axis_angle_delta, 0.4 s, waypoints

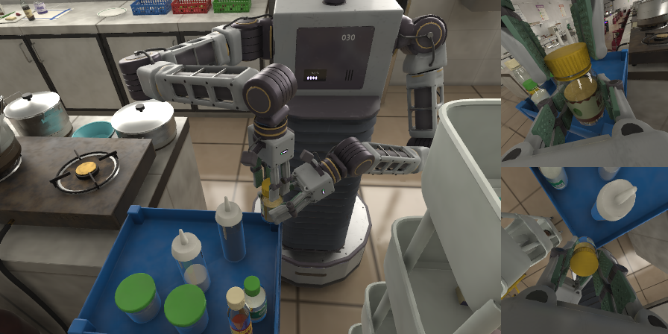R 531 -157 999, 0 0 -100, -74 -67 0, 43. L 529 -155 922, 46 -84 -30, -88 -48 1, 51. Camera 1020 -126 1500, -73 -11 -67, -10 99 -6

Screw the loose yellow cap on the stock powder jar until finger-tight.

right position: 0.1 0.0 0.1; rotation: -0.16 -0.02 0.99 0.3; gripper: 3.5
left position: 0.1 0.1 -0.1; rotation: -0.09 -0.18 -0.98 0.2; gripper: 7.8
